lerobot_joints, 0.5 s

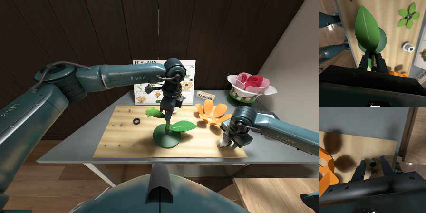R joints 47 67 -63 120 -123 94 120, 383 -340 37, 9 -24 -97, -94 -34 0, 42. L joints 93 7 -90 88 -89 92 150, 436 -40 166, 3 2 -100, 94 -35 2, 21. Torso joints 428. Base. Head 0 42. Camera 113 0 513, 74 0 -67, 0 -100 0
{"right_j1.pos": 46.9, "right_j2.pos": 66.6, "right_j3.pos": -63.0, "right_j4.pos": 119.8, "right_j5.pos": -123.4, "right_j6.pos": 93.9, "right_j7.pos": 120.0, "right_grip.pos": 38, "left_j1.pos": 92.9, "left_j2.pos": 7.5, "left_j3.pos": -89.6, "left_j4.pos": 87.9, "left_j5.pos": -89.1, "left_j6.pos": 91.5, "left_j7.pos": 149.9, "left_grip.pos": 20, "t1.pos": 428.1, "forward.pos": 0.0, "left.pos": 0.0, "turn_left.pos": 0.0, "pan.pos": 0.1, "tilt.pos": 42.0}

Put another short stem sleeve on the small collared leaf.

{"right_j1.pos": 46.2, "right_j2.pos": 66.1, "right_j3.pos": -63.6, "right_j4.pos": 119.3, "right_j5.pos": -124.5, "right_j6.pos": 93.2, "right_j7.pos": 120.2, "right_grip.pos": 10, "left_j1.pos": 92.1, "left_j2.pos": 7.5, "left_j3.pos": -90.2, "left_j4.pos": 87.8, "left_j5.pos": -89.8, "left_j6.pos": 90.8, "left_j7.pos": 149.8, "left_grip.pos": 15, "t1.pos": 428.1, "forward.pos": -0.2, "left.pos": 0.2, "turn_left.pos": 0.0, "pan.pos": 0.1, "tilt.pos": 41.9}
